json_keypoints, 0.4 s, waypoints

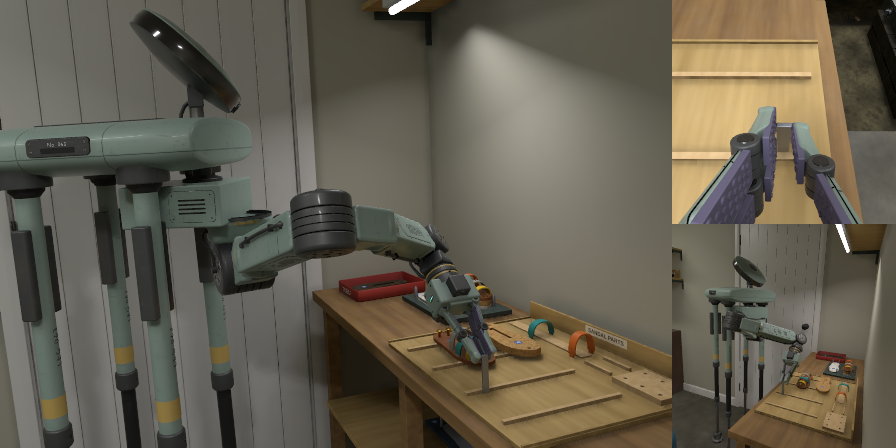R 683 -119 881, 35 -68 -64, -89 -45 0, 12. Base. Camera 590 -1091 1259, -15 98 -15, 99 14 -6
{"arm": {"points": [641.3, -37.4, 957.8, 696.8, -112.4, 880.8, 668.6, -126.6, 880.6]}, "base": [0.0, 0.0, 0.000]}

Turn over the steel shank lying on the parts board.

{"arm": {"points": [628.7, -11.3, 957.6, 682.9, -86.8, 880.3, 657.0, -99.8, 880.2]}, "base": [0.1, 0.1, 0.000]}
